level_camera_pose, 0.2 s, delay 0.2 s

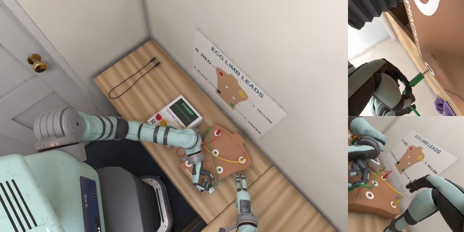R 197 914 46, 4 91 42, 9 -42 90, 81, tips 13 -10 103, 18 89 104, 3 90 105. L 113 966 58, 79 31 -52, 54 5 84, 0, tips 14 -31 91, 16 -44 92, 5 -38 54. Base. Camera 1056, -3 94 34, 100 3 0
R549728261504591542509458590081t500500500i500500500m500500500 L528742265579531448554505584000t500500500i500500500m500500500 B500500500

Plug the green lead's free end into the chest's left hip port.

L528743265579531448554505584000t502495498i502505497
